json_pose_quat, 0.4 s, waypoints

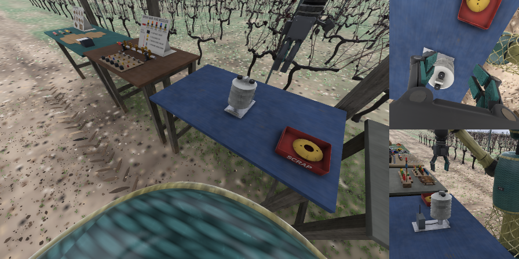R 753 -81 334, 0 0 -100, -98 22 0, 80. Base. Camera 121 30 557, 60 26 -76, 40 -92 0
{"arm": {"position": [0.753, -0.081, 0.334], "rotation": [0.002, -0.625, 0.780, -0.001], "gripper": 0.080}, "base": [0.000, 0.000, 0.000]}

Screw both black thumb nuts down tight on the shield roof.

{"done": true}
